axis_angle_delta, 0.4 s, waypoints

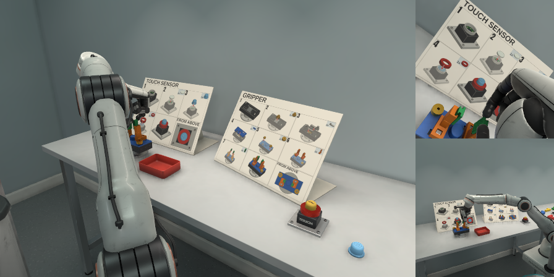R 620 534 146, 12 -4 -99, 98 -16 12, 5, tips 24 46 154, 25 83 157, 9 62 95, -14 59 85, -31 57 77. Base. Camera -194 -294 521, 80 48 -37, 51 -86 -1

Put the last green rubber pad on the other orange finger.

position: 0.1 0.0 -1.0; rotation: 0.93 -0.22 -0.30 0.1; gripper: 0.0; thumb: 0.2 0.4 -0.1; index: 0.1 -0.3 -0.2; middle: 0.0 0.0 0.0; ring: 0.0 0.0 0.0; little: 0.1 0.0 0.0
base: 0.0 0.0 0.0
